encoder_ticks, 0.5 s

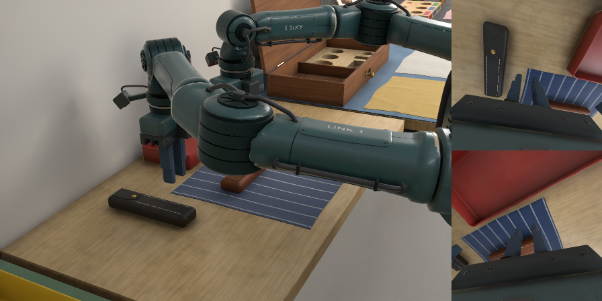R joints 97 17 -91 69 -84 93 -114, 549 -69 54, 1 1 -100, -23 -97 -2, 22. L joints 97 19 -93 63 -84 93 -137, 576 121 46, -1 1 -100, -1 -100 -1, 22. Torso joints 279. Base. Camera 48 859 513, 45 -78 -43, -88 -48 -4
3151,2237,1018,2836,1090,3103,755,22,3151,2265,991,2759,1097,3109,490,22,279,0,0,2048

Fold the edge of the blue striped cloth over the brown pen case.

3124,2245,1011,2756,1069,3086,515,22,3129,2204,986,2688,1085,3088,479,22,279,0,0,2048
